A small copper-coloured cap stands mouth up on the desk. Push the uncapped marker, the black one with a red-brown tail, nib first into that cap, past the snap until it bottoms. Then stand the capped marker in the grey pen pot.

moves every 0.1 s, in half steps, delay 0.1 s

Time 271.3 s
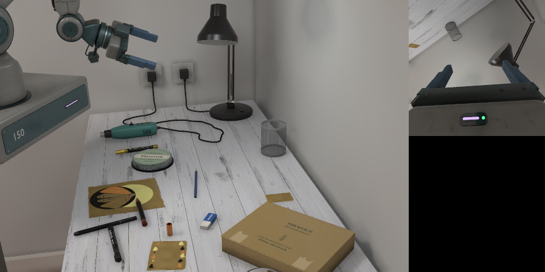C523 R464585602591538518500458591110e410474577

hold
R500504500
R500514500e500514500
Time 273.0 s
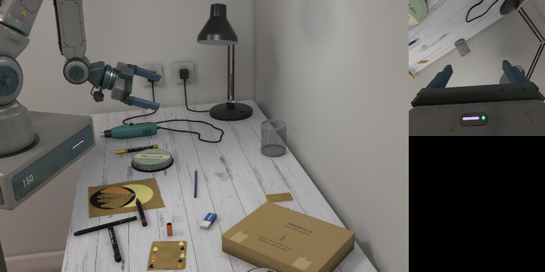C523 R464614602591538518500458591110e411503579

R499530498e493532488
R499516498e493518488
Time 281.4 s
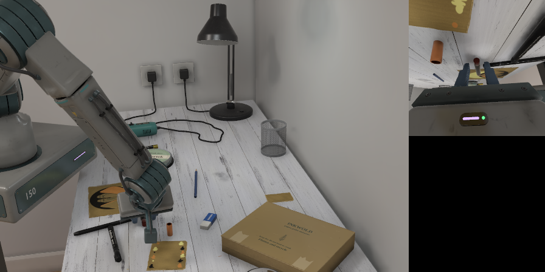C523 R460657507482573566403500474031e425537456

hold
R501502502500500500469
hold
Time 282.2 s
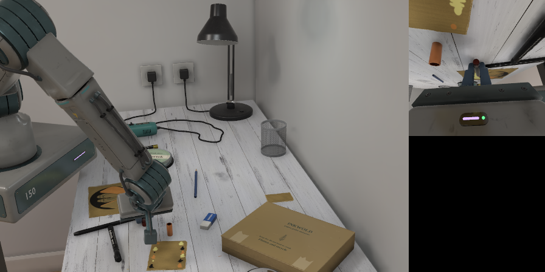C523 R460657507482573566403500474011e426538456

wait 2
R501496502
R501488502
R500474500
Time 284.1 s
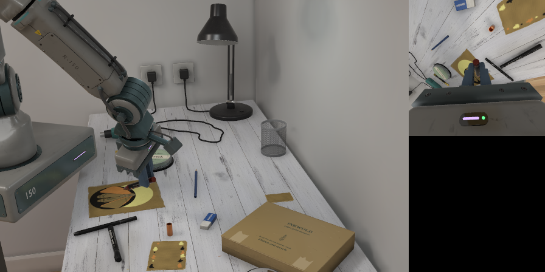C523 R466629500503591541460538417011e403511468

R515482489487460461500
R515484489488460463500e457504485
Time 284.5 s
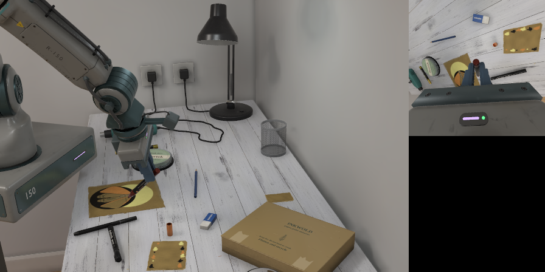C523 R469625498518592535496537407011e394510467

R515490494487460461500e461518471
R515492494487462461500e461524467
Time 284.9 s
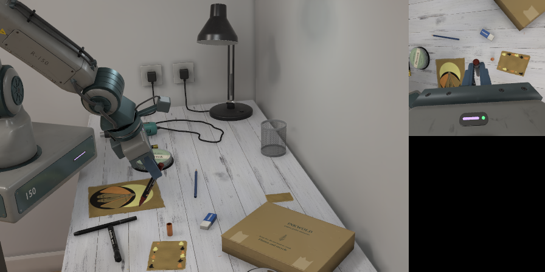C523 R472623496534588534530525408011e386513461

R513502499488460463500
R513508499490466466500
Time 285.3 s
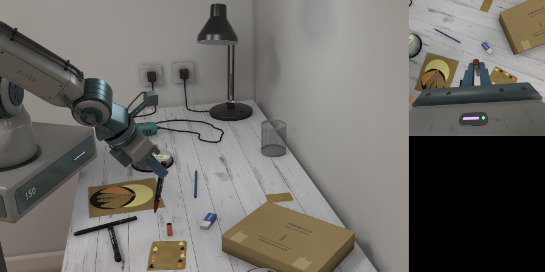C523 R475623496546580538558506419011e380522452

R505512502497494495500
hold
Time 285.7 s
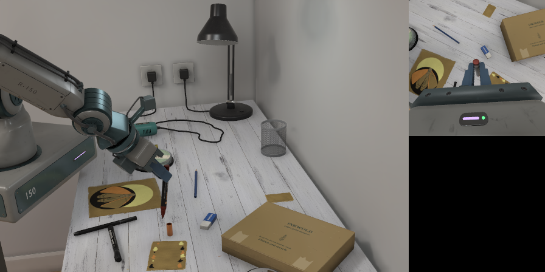C523 R476626496549578540563500423011e381525450

hold
R510502494
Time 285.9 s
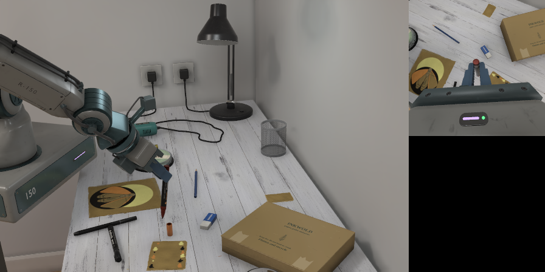C523 R476626496548578539563500423011e381525450

R519504489503502501500
R521508488504502503500
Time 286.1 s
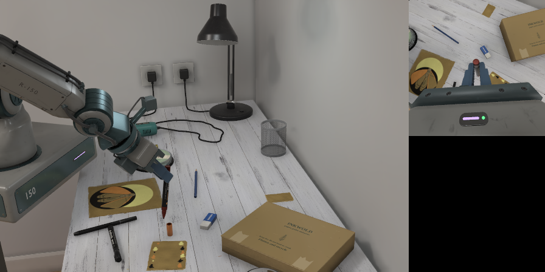C523 R477626496548578539563500423011e381526450

R514510492
R507512496
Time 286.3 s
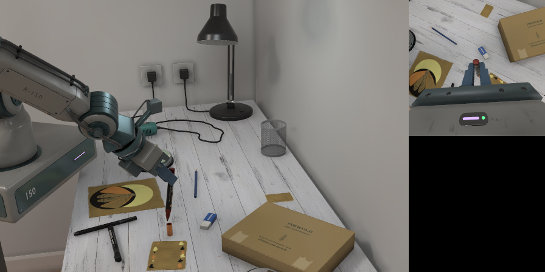C523 R479627494548578540563502422011e383528448

R502514499
R499516498
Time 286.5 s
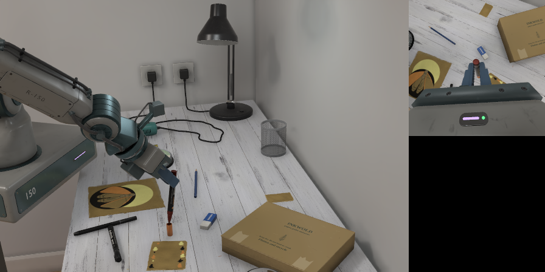C523 R480628494548578540563502422011e384529447

R499514498
R497510499
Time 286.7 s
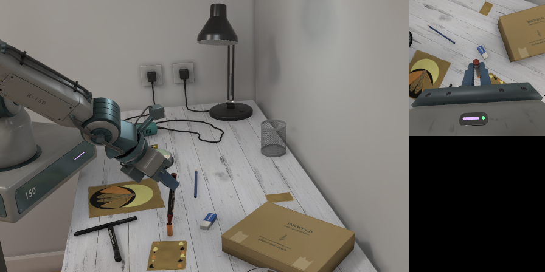C523 R480630494548578540563502422011e385529447

R496508497
R496506497499500503500
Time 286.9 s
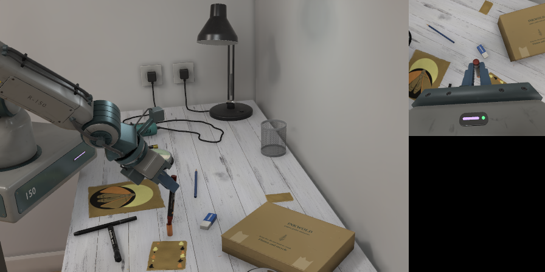C523 R479631494548578540563502422011e385530447

R499506498497500504500
R501506502493500508500
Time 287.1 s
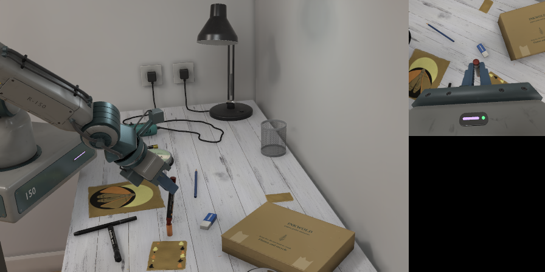C523 R479631494547579540563502422011e386530447

R502506503491500509500
R503506501492500511500
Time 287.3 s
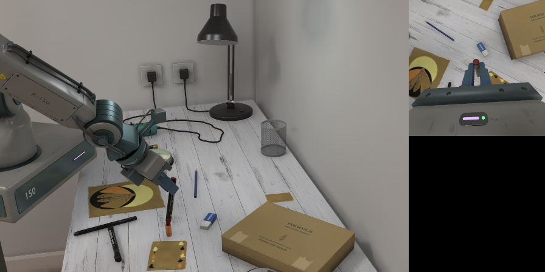C523 R479632494545581538563502422011e388528448

R502502499495500507500
R495500496501500497500
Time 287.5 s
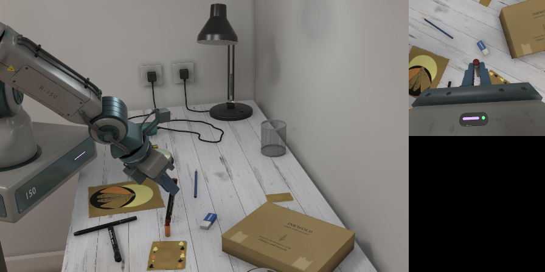C523 R480633494542583536563502422011e391525451

R490500494509500488500
R484500488516500480500
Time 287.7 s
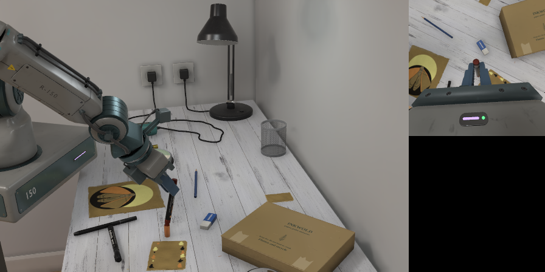C523 R479633494543582537563502422011e391525451

R483500486520500478500
R488498491514500483500
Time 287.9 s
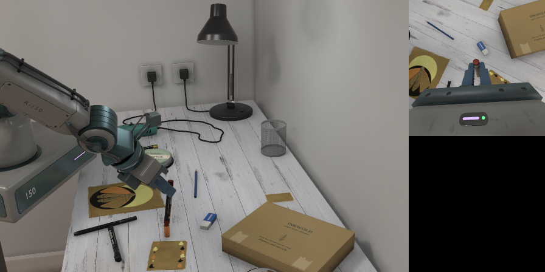C523 R477633492549577542563502422011e384531446

hold
R501500502
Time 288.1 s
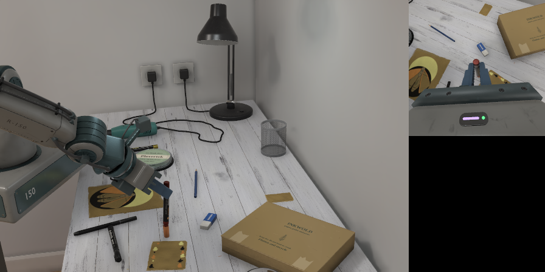C523 R476632491553572545563502422011e376539441

hold
R499500498502500499500
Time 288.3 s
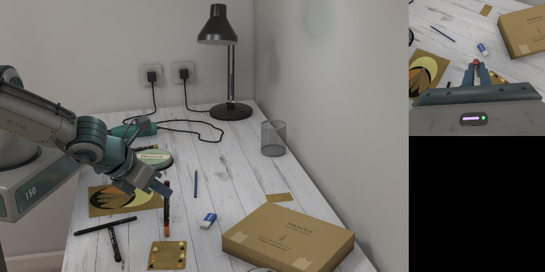C523 R476633491553572545563502422011e376539441

R494502497505500493500
R489506492509500488500
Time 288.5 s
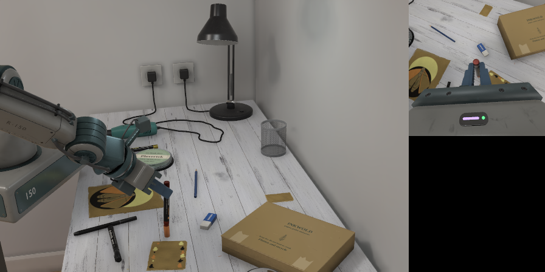C523 R476633491554571545563502422011e376540441

R492512493
R498516497
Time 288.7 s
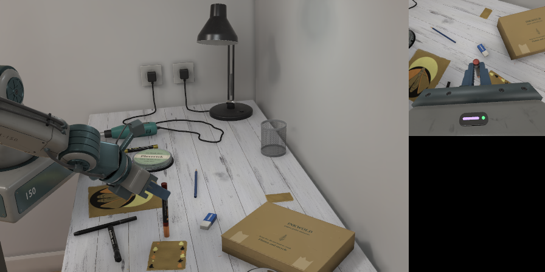C523 R475633490557567548563502422011e371545438

R500522500
R500526500497500504500
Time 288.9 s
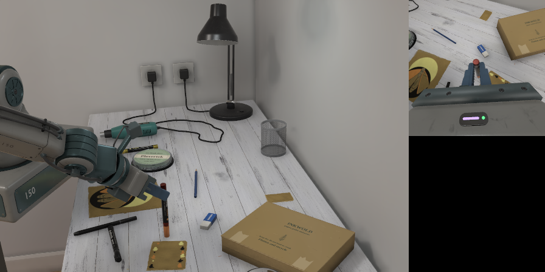C523 R475633490558566548563502422011e369549437

R503530501497500506500
R503534501
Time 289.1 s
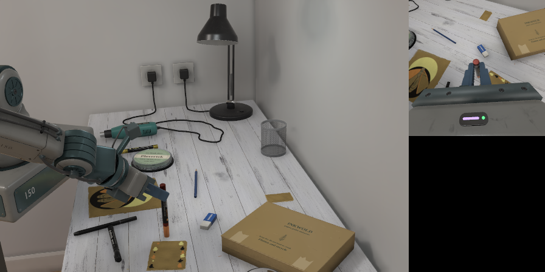C523 R475633490558565548563501422011e368549437

hold
hold
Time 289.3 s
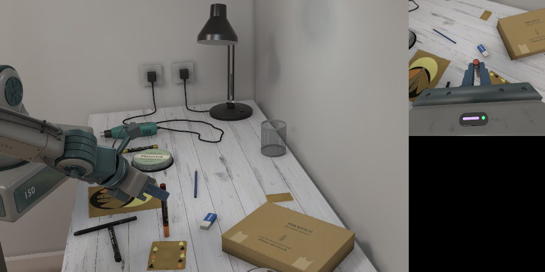C523 R475633490558565549563502422011e369549437

hold
R504530503
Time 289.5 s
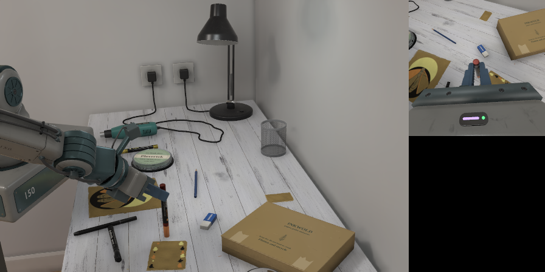C523 R475633490558565549563502422011e368550437

R504524503
R506510506
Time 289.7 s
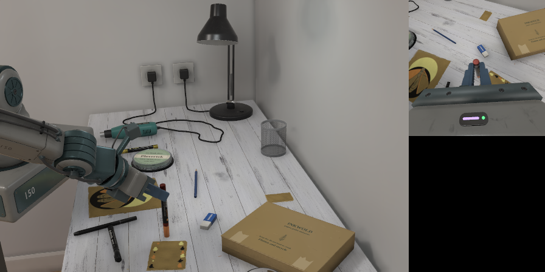C523 R475633490558565549563502422011e368550437

R510492513
R521468529
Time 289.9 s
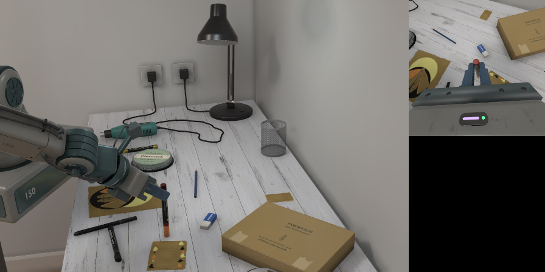C523 R475633491557567548563502422011e369549437

R533444546
R545438564503500501500
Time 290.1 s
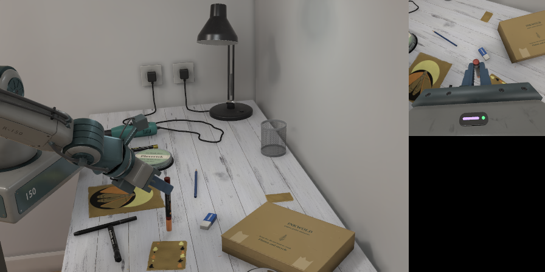C523 R478629494556568547563502422011e373543439

R555444577505498502500
R561452585507498501500
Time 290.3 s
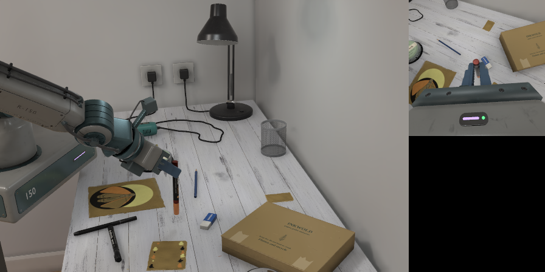C523 R482623501556568548563504422011e379536442

R564458586509498500500
R565466587509498500500
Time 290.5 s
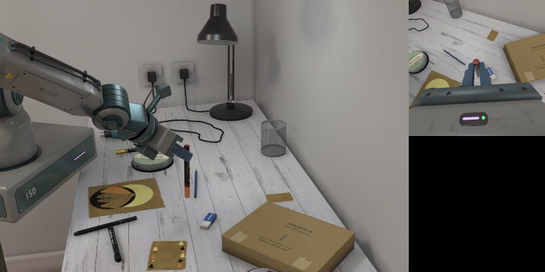C523 R489618510555567550564506423011e387532446

R566470589507498501500
R565474592506498499500
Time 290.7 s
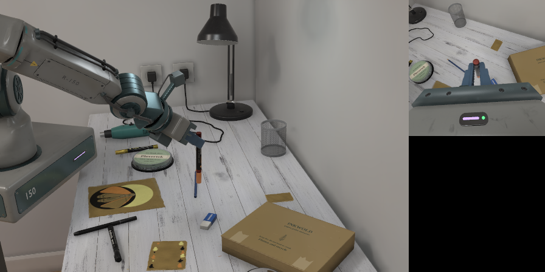C523 R495615519554565553564508424011e396529449

R565476592506498499500
R566478589507498501500
